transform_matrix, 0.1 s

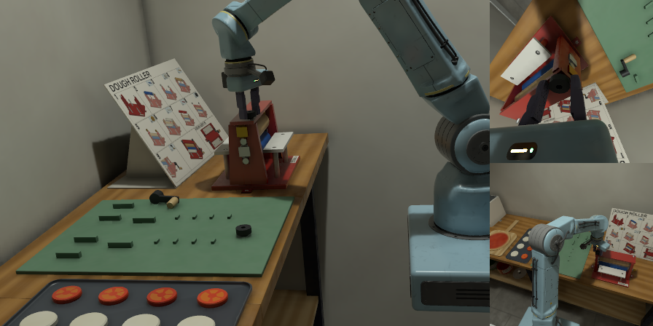R 529 -98 184, 0 0 -100, 44 90 0, 35. Base. Camera 189 1203 469, 25 -93 -29, -97 -23 -11
matrix: -0.900 0.436 -0.001 0.529 0.436 0.900 0.002 -0.098 0.002 0.001 -1.000 0.184; gripper: 0.035
base: 0.000 0.000 0.000

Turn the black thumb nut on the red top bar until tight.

matrix: -1.000 -0.029 -0.002 0.521 -0.029 1.000 0.001 -0.097 0.002 0.001 -1.000 0.184
